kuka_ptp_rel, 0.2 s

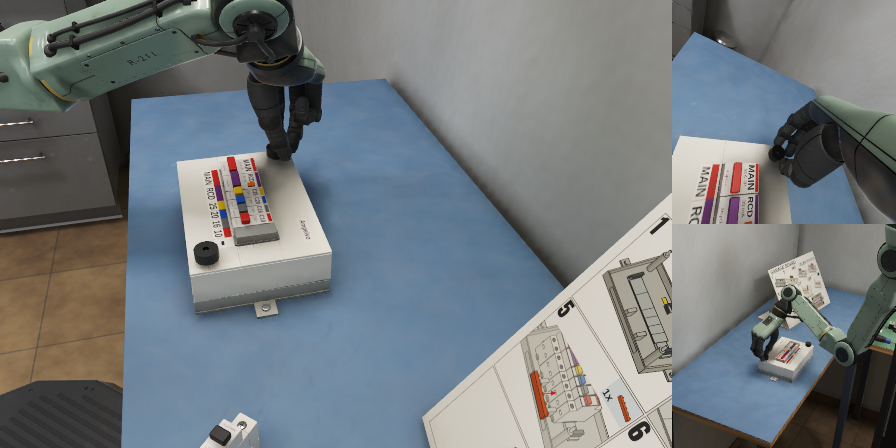R joints 70 12 101 39 -105 -73, 351 -375 82, 1 0 -100, 96 26 1, 10, tips 10 45 145, 32 77 150, 7 71 148, -13 49 74. Torso joints 741. Base. Camera -196 -732 451, 71 35 -61, 46 -89 3

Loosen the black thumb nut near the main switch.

PTP_REL {A1 -0.20, A2 0.24, A3 -0.46, A4 -0.11, A5 0.15, A6 0.08}
GRIP(41.1)
SET_thumb({thumb_x 4.6, thumb_y -7.2, thumb_z 0.6})
SET_index({index_x -2.2, index_y 4.0, index_z -1.1})
SET_middle({middle_x 1.9, middle_y 3.6, middle_z -0.7})
SET_ring({ring_x 0.0, ring_y -2.1, ring_z 3.0})
